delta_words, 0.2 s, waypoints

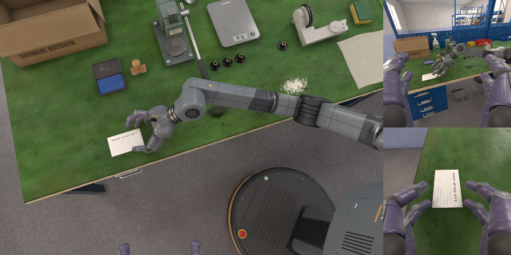R -194 960 213, -77 59 -25, -31 0 95, 76, tips 22 -48 176, 22 47 176, -22 47 176, -22 -47 176. L -71 712 -127, -4 7 100, 100 8 3, 151, tips 22 88 176, 22 -88 176, -22 -88 176, -22 88 176. Camera 998, 1 97 25, 100 -1 0

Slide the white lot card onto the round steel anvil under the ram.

R down 5 open 1t500500499i500500500m500500500r500500500 L right 0
